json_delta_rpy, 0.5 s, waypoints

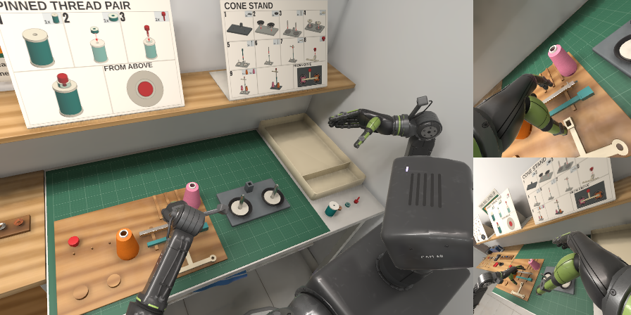R 358 -284 1183, 16 89 -42, 98 -18 0, 96, tips 15 -12 123, 21 106 124, 4 106 125, -13 107 122, -28 104 102. L 474 192 878, 0 -1 -100, -98 18 0, 96, tips 15 9 123, 24 -102 125, 6 -104 125, -10 -40 66, -21 -39 60. Base. Camera 43 415 1681, 53 -48 -70, -56 -81 14

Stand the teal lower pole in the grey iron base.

{"right": {"position": {"x": -0.1, "y": -0.5, "z": -0.1}, "rotation": {"roll": 0.0, "pitch": -0.1, "yaw": 0.3}, "thumb": {"thumb_x": 0.0, "thumb_y": 0.1, "thumb_z": 0.0}, "index": {"index_x": 0.0, "index_y": -0.1, "index_z": 0.0}, "middle": {"middle_x": 0.0, "middle_y": -0.1, "middle_z": 0.0}, "ring": {"ring_x": 0.0, "ring_y": -0.1, "ring_z": 0.0}, "little": {"little_x": 0.0, "little_y": -0.1, "little_z": 0.0}}, "left": {"position": {"x": 0.8, "y": -0.9, "z": -16.5}, "rotation": {"roll": -0.1, "pitch": 0.4, "yaw": 0.1}, "grip": 0.45, "thumb": {"thumb_x": 0.0, "thumb_y": -29.3, "thumb_z": 0.8}, "index": {"index_x": 0.0, "index_y": 27.8, "index_z": 0.2}, "middle": {"middle_x": 0.0, "middle_y": 24.5, "middle_z": 0.0}, "ring": {"ring_x": -0.1, "ring_y": -0.1, "ring_z": 0.0}, "little": {"little_x": 0.2, "little_y": 0.1, "little_z": 0.0}}, "base": {"forward": -0.1, "left": 0.2, "turn_left": 0.0}}
